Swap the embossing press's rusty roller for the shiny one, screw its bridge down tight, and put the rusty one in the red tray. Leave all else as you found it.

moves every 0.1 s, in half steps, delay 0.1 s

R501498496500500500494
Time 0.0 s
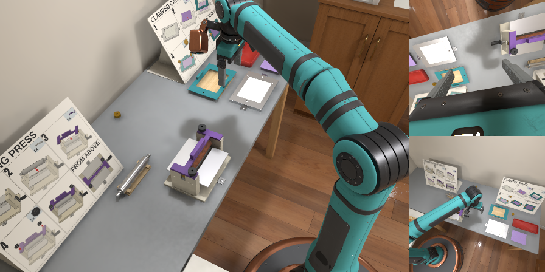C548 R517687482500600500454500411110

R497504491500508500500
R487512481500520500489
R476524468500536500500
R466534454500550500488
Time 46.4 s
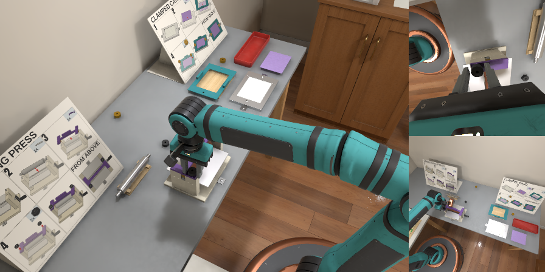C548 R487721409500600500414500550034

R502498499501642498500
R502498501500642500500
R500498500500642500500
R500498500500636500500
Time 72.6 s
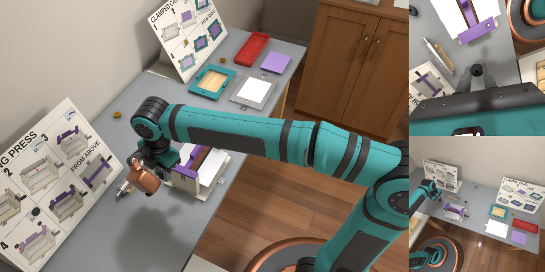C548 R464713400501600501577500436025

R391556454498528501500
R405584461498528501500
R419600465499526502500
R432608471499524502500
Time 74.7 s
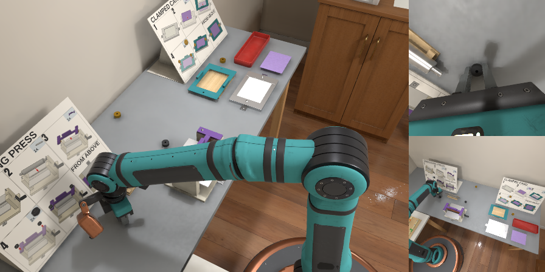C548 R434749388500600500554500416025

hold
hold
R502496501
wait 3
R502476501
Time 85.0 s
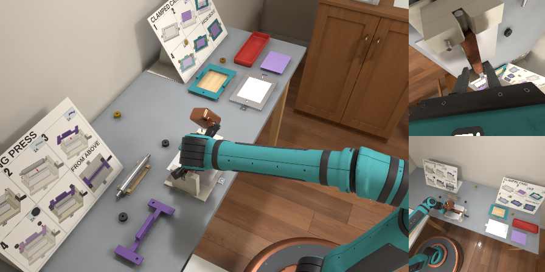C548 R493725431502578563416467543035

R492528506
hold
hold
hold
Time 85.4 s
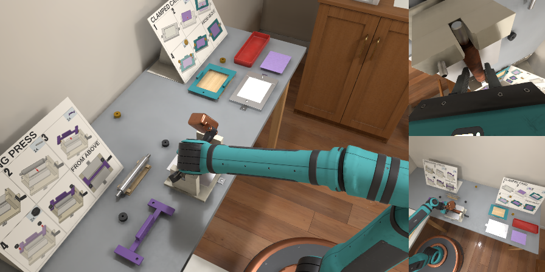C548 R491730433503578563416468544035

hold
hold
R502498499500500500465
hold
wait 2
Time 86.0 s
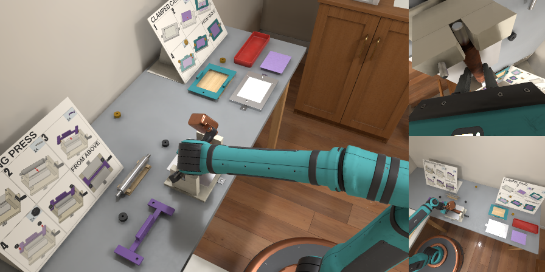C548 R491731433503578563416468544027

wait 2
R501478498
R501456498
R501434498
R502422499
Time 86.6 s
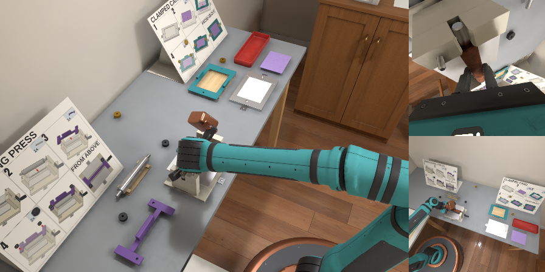C548 R491727433503578563416468544027

R504414501
R505416510
R518432543501500498500
R530456580499500496500
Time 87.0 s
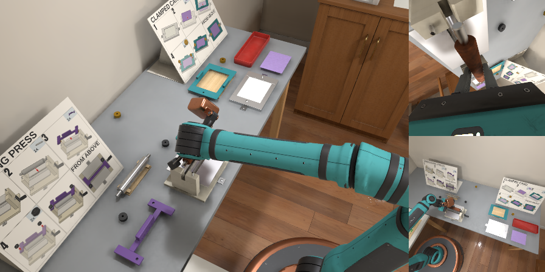C548 R492714434503578563416468544027

R542474611499500496500
R546486623500500494500
R549490628500500494500
R551492628
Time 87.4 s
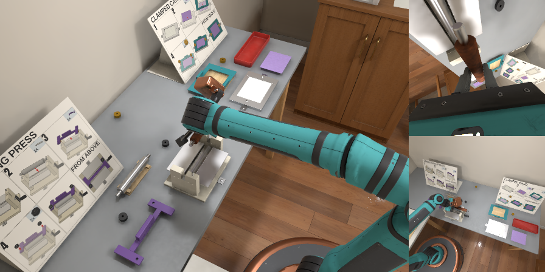C548 R498711452505579561415471544027

R550494630499500496500
R551492628499500496500
R549494628500500494500
R549494628
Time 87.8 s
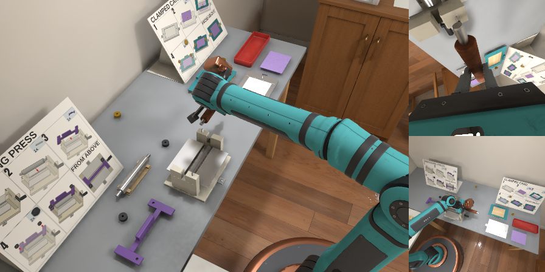C548 R506711474507580560414474545027

R549494628499500496500
R549494628499500496500
R548492630500500494500
R548494630500500494500
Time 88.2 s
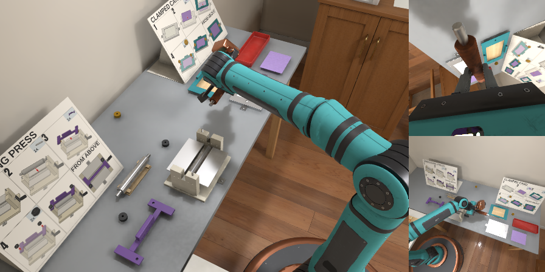C548 R514711496509580559414477545027

R549494628500500494500
R549494628499500496500
R549492628499500496500
R547494627499500496500
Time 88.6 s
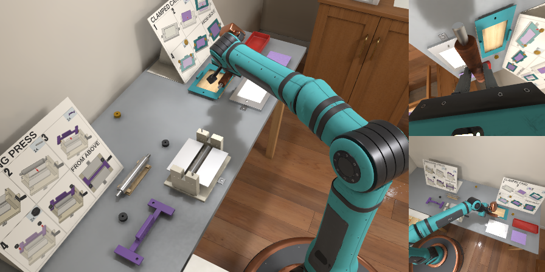C548 R522711518512581558413481545027

R547494627500500494500
R547494627
R549492628500500494500
R549492628
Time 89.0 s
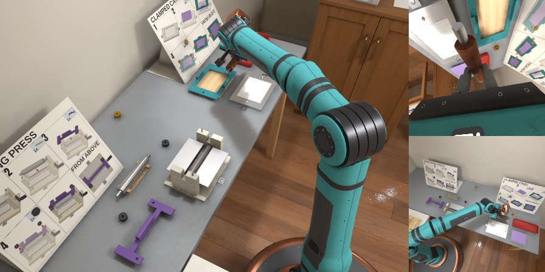C548 R529711540514581557412484545027

R549492628500500494500
R547494627500500494500
R547500627500500494500
R547506627499500496500
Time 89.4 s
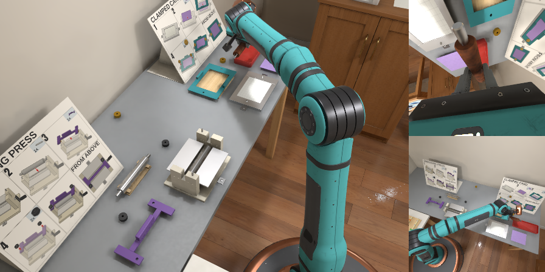C548 R536711559516581556412487545027

R546518625499500496500
R545532620499500496500
R543548613500500494500
R541562606500500494500
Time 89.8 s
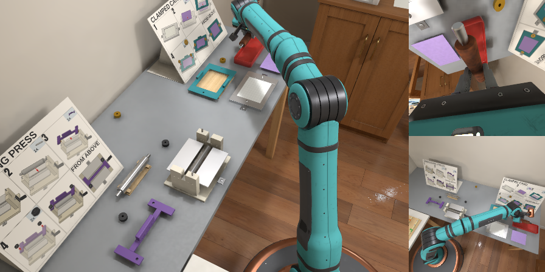C548 R545716583519582554411490545027

R536570596500500494500
R531572583499500496500
R522562559
R512548535501500498500
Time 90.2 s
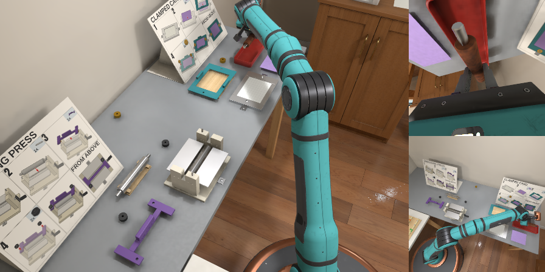C548 R551728599521582553411493545027

R506526514
hold
hold
hold
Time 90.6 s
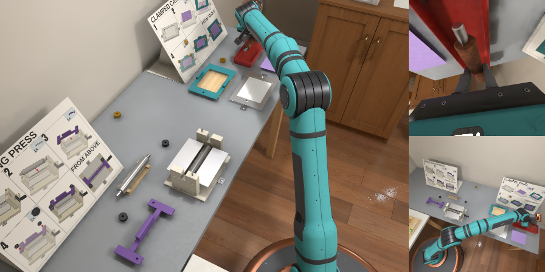C548 R552734603522582553411494545027

hold
hold
R499492496
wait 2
R501510496
R503528497
R505544497
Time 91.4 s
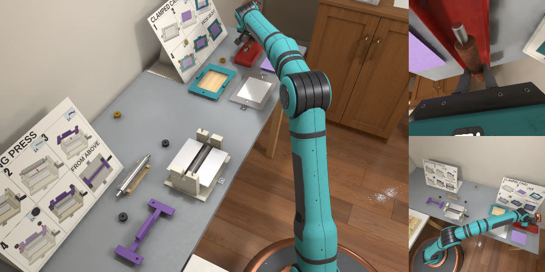C548 R552735603522582553411494545027

R502546499
R501538498
R501530496
R501514496
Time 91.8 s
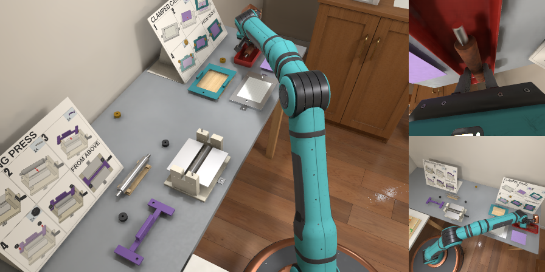C548 R552743603522582553411494545027

hold
hold
hold
R501496498500498500510
R501496498500498500508
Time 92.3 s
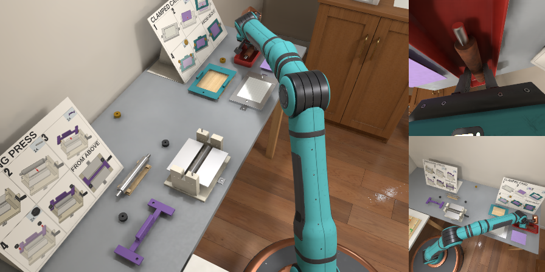C548 R552745603522582553411494545027

hold
hold
hold
hold
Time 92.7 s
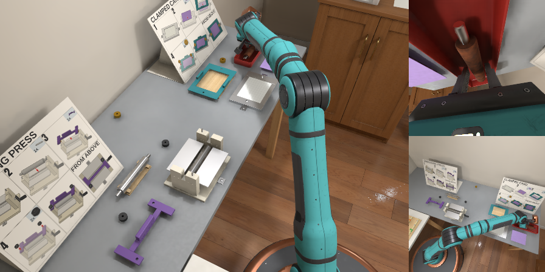C548 R552745603521582553411494545035

R499496498
hold
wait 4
R501474498
R501452496
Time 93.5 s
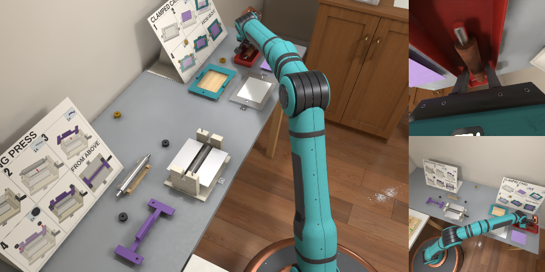C548 R552745603521582553411494545035

R494432486
R484430470
R465448441502500501500
R449470413
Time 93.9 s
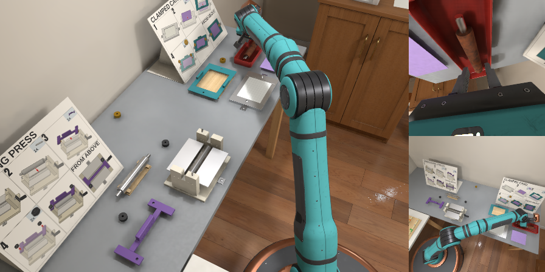C548 R550736600521582553411494545035

R436484395501500502500
R430492385
R429494382501502504500
R428494380
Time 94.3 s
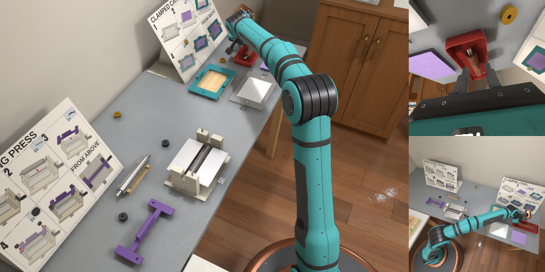C548 R540733583521581554411493545035

R428494380501500504500
R428494380501500502503
R428496380501500502500
R426494379501500502500
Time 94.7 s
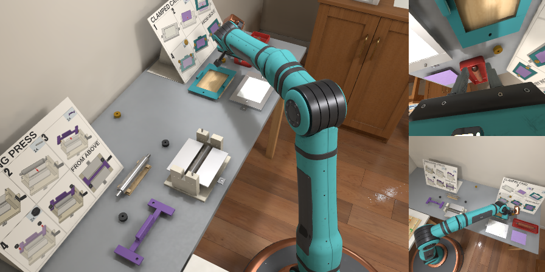C548 R528733564519581555411490545038

R428494380501500504500
R428494380
R428494380499500504500
R428494380
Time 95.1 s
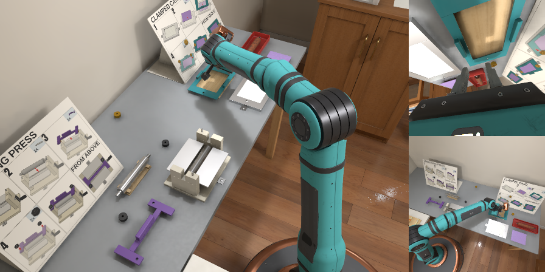C548 R515732544518581556411488545038

R427494382501500504500
R427496382
R428496380
R428494380501500504500
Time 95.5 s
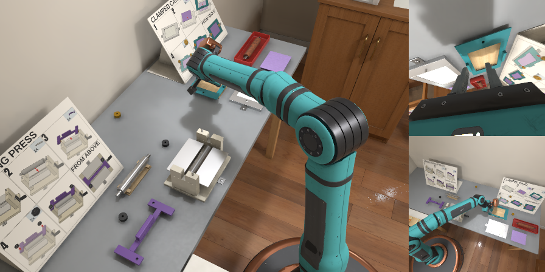C548 R503732524517581557412487545038

R428494380
R428494380501500504503
R427494382
R427494382
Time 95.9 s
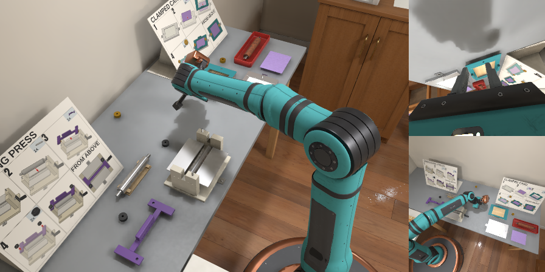C548 R491731504515580557412485545038

R427496382499500502500
R428496380501500504500
R426494379
R428494380
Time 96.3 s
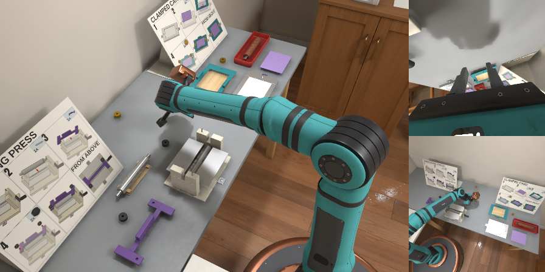C548 R479731484514580558412483545041

R425496381499500504500
R427496382
R425494381501500504500
R427494382
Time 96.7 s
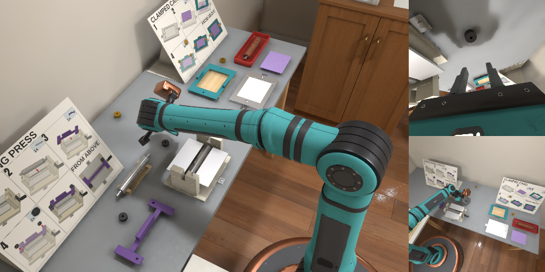C548 R468731467513580558413482545041

R427496382501500504500
R427496382
R425496381
R427496384499500502503
